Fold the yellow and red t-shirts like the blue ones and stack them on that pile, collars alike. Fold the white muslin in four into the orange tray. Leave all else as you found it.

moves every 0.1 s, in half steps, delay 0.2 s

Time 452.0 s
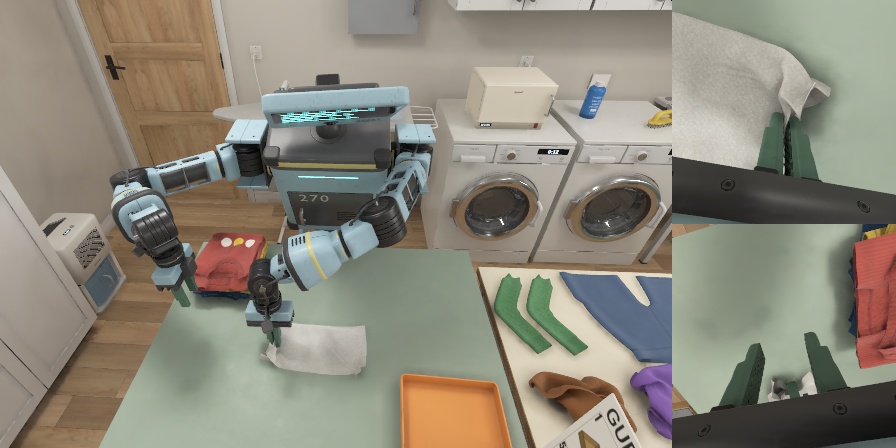C538 R406684409509600500508500600041e358645471 L456720399504599485400505508004e525641426

L506504499500500497495
hold
hold
hold
L506488499501500506500
L508474499503500512500
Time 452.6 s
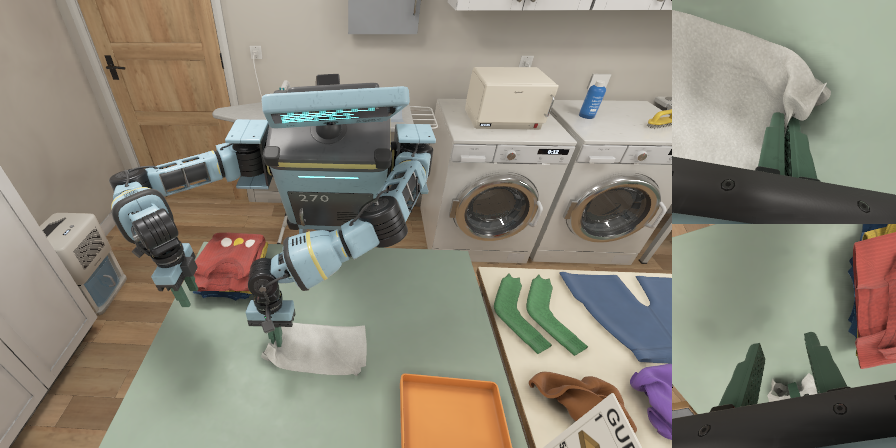C538 R406684409509600500508500600041e358645471 L457720399505599485401507508002e525641426

L507464498502500517500
L507466501502500517500
L517466498503500520500
L527466498506500522500e575478485
L532466497506500522500
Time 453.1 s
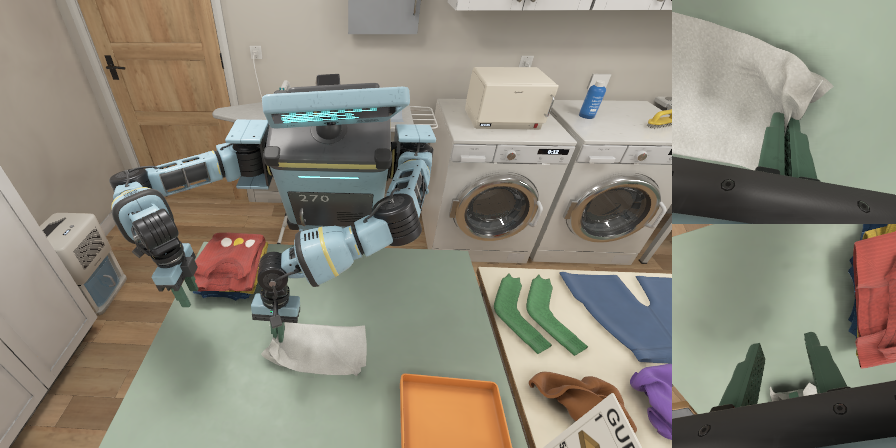C538 R406684409509600500508500600041e358645471 L458713399495599486400496508002e534637423

L530466498506500522500
L518480499503500515500
L507494501
hold
hold
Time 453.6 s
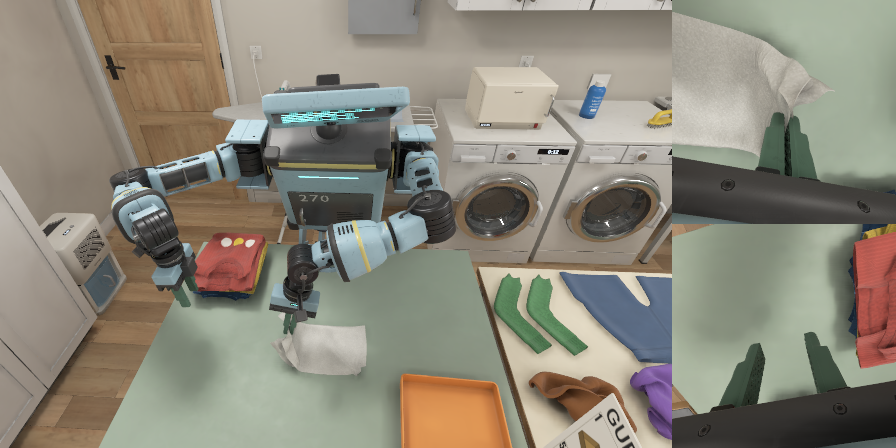C538 R406684409509600500508500600041e358645471 L465705398477597489403477507002e552633421

hold
hold
hold
hold
L518494499501500508500
L538488497504502518500
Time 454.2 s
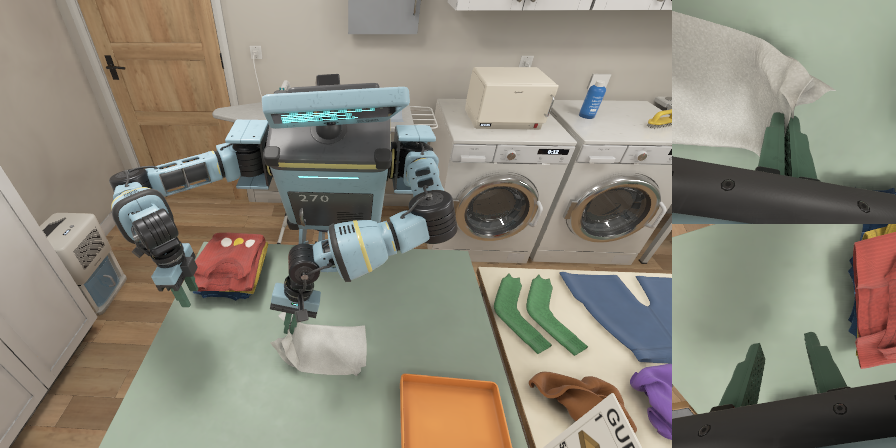C538 R406684409509600500508500600041e358645471 L465705398477597490403477507002e552633421

L549484495503502522500
L548486497504500521500
L545484497504500521500e583506511
L545488497506500522500
L544498496504500524500
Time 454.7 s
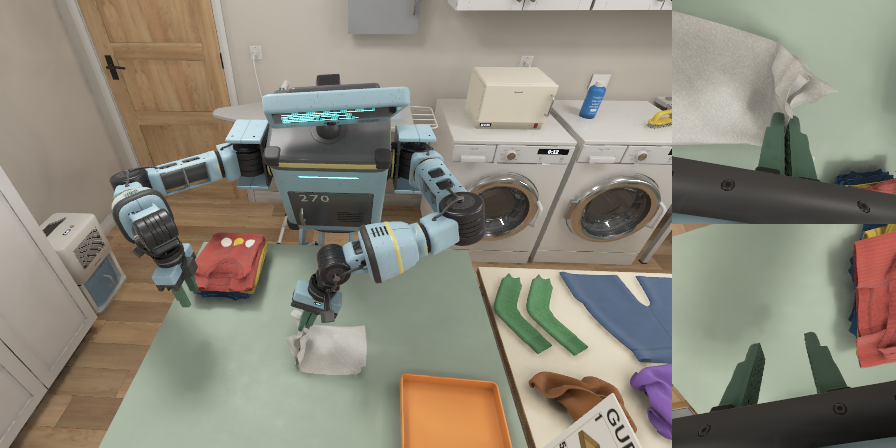C538 R406684409509600500508500600041e358645471 L476701397461592492408462507002e568635421

L544510496503502525500
L544514496503502525500
L544516496504502524500
L541516496504500524500
L540516498504500524500
